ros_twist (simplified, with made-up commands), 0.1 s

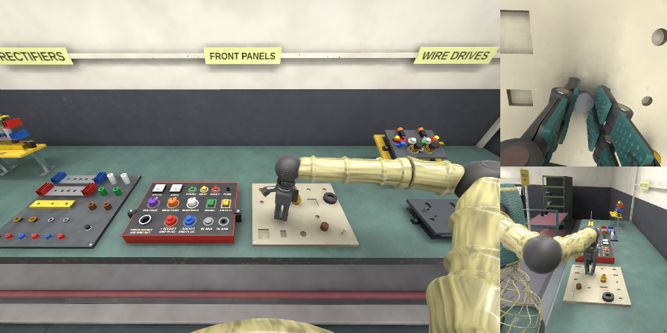R 585 -243 837, 0 0 -100, 89 -46 0, 21. Base. Head -12 38. Camera 123 -19 1461, 77 -16 -61, -21 -98 0

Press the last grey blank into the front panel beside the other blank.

twist: {linear: {x: -0.008, y: 0.005, z: 0.078}, angular: {x: 0.00, y: 0.00, z: 0.00}}
gripper: {position: 0.001}
cmd_vel: {linear: {x: 0.000, y: 0.000}, angular: {z: 0.00}}
head: {pan: 0.00, tilt: 0.00}
